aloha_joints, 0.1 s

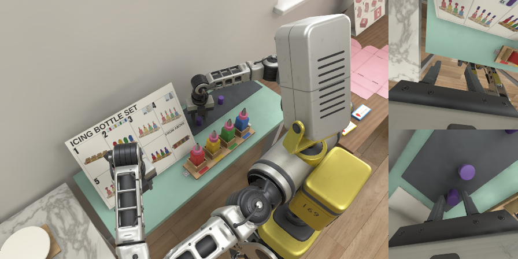R joints 84 19 -92 80 -95 85 -86, 488 -57 37, 0 0 -100, -53 -85 0, 41. L joints 113 87 -94 122 101 -106 34, 320 370 193, 1 0 -100, -5 -100 0, 57. Torso joints 412. Base. Camera -37 497 947, 43 -43 -79, -70 -71 0
[1.974, 1.511, -1.632, 2.122, 1.766, -1.842, 0.588, 0.52, 1.461, 0.329, -1.611, 1.404, -1.661, 1.484, -1.497, 0.37, 0.412, 0.000, 0.000, 0.000]

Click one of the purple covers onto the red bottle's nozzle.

[1.974, 1.511, -1.632, 2.122, 1.766, -1.842, 0.589, 0.52, 1.450, 0.327, -1.618, 1.400, -1.671, 1.471, -1.497, 0.37, 0.412, 0.000, 0.000, 0.000]
